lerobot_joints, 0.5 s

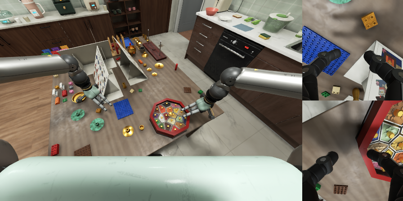R joints 97 62 -115 120 -69 -7 47, 436 -303 131, 5 4 -100, -14 99 3, 46, tips 0 -33 145, 23 102 130, 0 31 146, -23 99 133. L joints 105 54 -127 96 -64 7 8, 519 367 130, -1 -3 -100, 55 83 -3, 36, tips 0 27 145, 23 -103 129, 0 -26 147, -23 -102 129. Torso joints 786. Base. Head 0 56. Camera 127 0 721, 56 0 -83, 0 -100 0
{"right_j1.pos": 97.1, "right_j2.pos": 62.1, "right_j3.pos": -114.9, "right_j4.pos": 119.8, "right_j5.pos": -68.6, "right_j6.pos": -7.5, "right_j7.pos": 47.4, "right_grip.pos": 36, "right_thumb_x.pos": 0.0, "right_thumb_y.pos": -32.7, "right_thumb_z.pos": 144.6, "right_index_x.pos": 23.0, "right_index_y.pos": 101.7, "right_index_z.pos": 129.8, "right_middle_x.pos": 0.0, "right_middle_y.pos": 30.7, "right_middle_z.pos": 146.2, "right_ring_x.pos": -23.0, "right_ring_y.pos": 98.8, "right_ring_z.pos": 132.6, "left_j1.pos": 104.7, "left_j2.pos": 53.7, "left_j3.pos": -127.0, "left_j4.pos": 96.3, "left_j5.pos": -63.5, "left_j6.pos": 7.4, "left_j7.pos": 7.6, "left_grip.pos": 29, "left_thumb_x.pos": 0.0, "left_thumb_y.pos": 27.5, "left_thumb_z.pos": 144.9, "left_index_x.pos": 23.0, "left_index_y.pos": -102.8, "left_index_z.pos": 129.0, "left_middle_x.pos": 0.0, "left_middle_y.pos": -26.5, "left_middle_z.pos": 147.0, "left_ring_x.pos": -23.0, "left_ring_y.pos": -102.5, "left_ring_z.pos": 129.0, "t1.pos": 786.5, "forward.pos": 0.0, "left.pos": 0.0, "turn_left.pos": 0.0, "pan.pos": -0.1, "tilt.pos": 55.7}

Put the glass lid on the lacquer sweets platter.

{"right_j1.pos": 96.9, "right_j2.pos": 68.5, "right_j3.pos": -115.4, "right_j4.pos": 113.6, "right_j5.pos": -70.6, "right_j6.pos": -4.2, "right_j7.pos": 35.5, "right_grip.pos": 36, "right_thumb_x.pos": 0.0, "right_thumb_y.pos": -32.3, "right_thumb_z.pos": 144.6, "right_index_x.pos": 23.0, "right_index_y.pos": 101.7, "right_index_z.pos": 130.0, "right_middle_x.pos": 0.0, "right_middle_y.pos": 31.0, "right_middle_z.pos": 146.2, "right_ring_x.pos": -23.0, "right_ring_y.pos": 102.9, "right_ring_z.pos": 128.5, "left_j1.pos": 104.6, "left_j2.pos": 53.7, "left_j3.pos": -127.1, "left_j4.pos": 96.2, "left_j5.pos": -63.5, "left_j6.pos": 7.5, "left_j7.pos": 7.6, "left_grip.pos": 29, "left_thumb_x.pos": 0.0, "left_thumb_y.pos": 27.8, "left_thumb_z.pos": 144.7, "left_index_x.pos": 23.0, "left_index_y.pos": -102.0, "left_index_z.pos": 129.3, "left_middle_x.pos": 0.0, "left_middle_y.pos": -26.6, "left_middle_z.pos": 147.0, "left_ring_x.pos": -23.0, "left_ring_y.pos": -102.0, "left_ring_z.pos": 129.5, "t1.pos": 786.2, "forward.pos": 0.0, "left.pos": 0.0, "turn_left.pos": 0.0, "pan.pos": 0.0, "tilt.pos": 55.6}
